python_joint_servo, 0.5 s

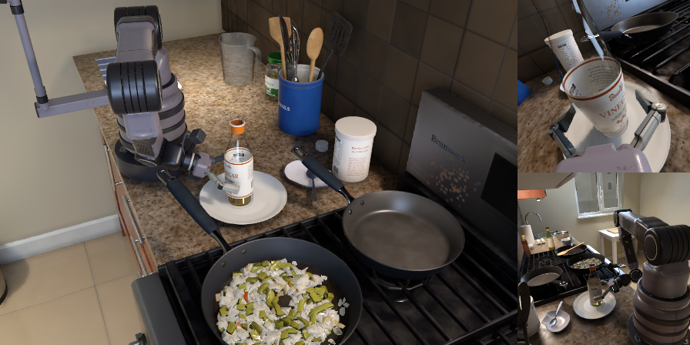R joints 14 81 143 112 83 -43, 261 123 76, 40 85 -35, 90 -43 0, 92. Camera 1083 -213 714, -74 34 -58, 42 91 0
arm.servo_j([0.246, 1.408, 2.492, 1.952, 1.445, -0.749])
arm.gripper.move(0.092)

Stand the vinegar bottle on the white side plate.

arm.servo_j([0.629, 1.333, 2.498, 1.629, 1.084, -0.762])
